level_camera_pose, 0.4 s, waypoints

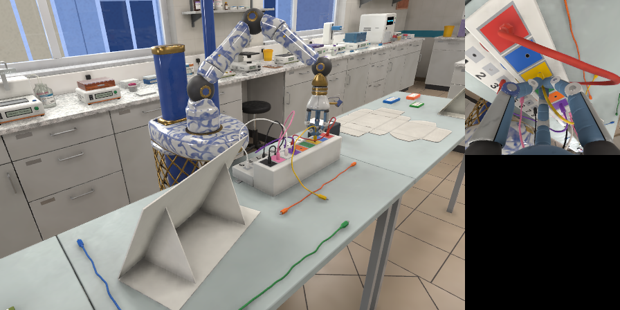R 317 445 1136, -6 98 -16, -29 -17 -94, 1, tips 0 -8 146, 7 5 146, -7 7 146. Base. Camera 593, -2 42 91, 100 4 0
R579611534494598484471483406001t500500500i500500500m500500500 B500500500

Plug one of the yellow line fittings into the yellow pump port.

R579615534494598484471483406009t500517490i480488485m520486485
